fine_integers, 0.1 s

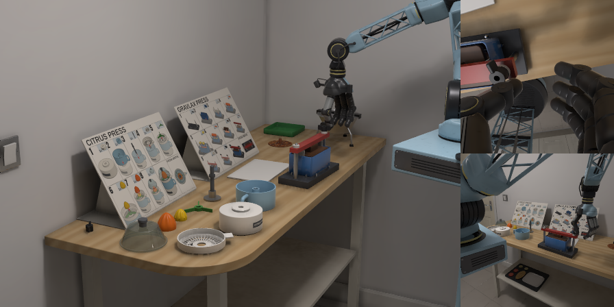R 656 -154 178, -1 1 -100, 2 -100 -1, 43, tips 0 -34 175, 30 32 178, 0 33 178, -30 33 178. Base. Camera -858 1964 813, 67 -68 -28, -71 -70 0
65601,-15365,17809,-31321,-283,112,4313,0,-3359,17514,3034,3208,17779,0,3285,17793,-3034,3287,17773,0,0,0

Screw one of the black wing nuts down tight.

64345,-13676,17795,-31374,-694,213,4279,0,-3310,17554,3034,3196,17766,0,3327,17799,-3034,3269,17774,-6,0,0
